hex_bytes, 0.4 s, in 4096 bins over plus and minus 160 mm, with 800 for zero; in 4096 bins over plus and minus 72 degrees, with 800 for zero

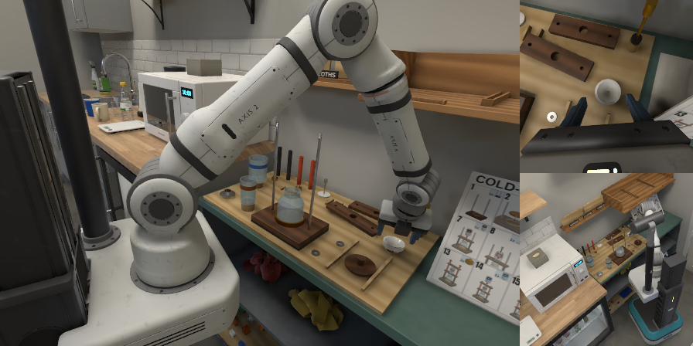R 390 445 630, 19 88 43, 91 1 -41, 72. Base. Camera 520, 1 40 92, 100 -4 0

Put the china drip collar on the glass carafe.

80B80B82080080080058A800800800
